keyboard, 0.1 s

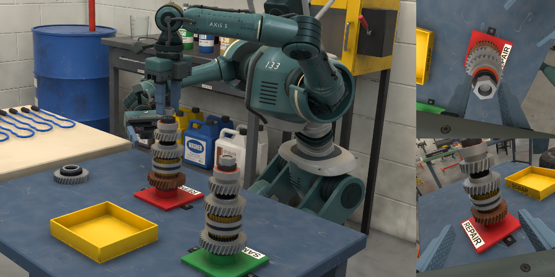R -120 448 1444, 34 26 -90, -94 0 -35, 90. L -81 332 1332, -1 100 2, 63 -1 78, 37. Base. Camera 1362, 1 29 96, 100 -4 0

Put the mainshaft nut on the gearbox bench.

-
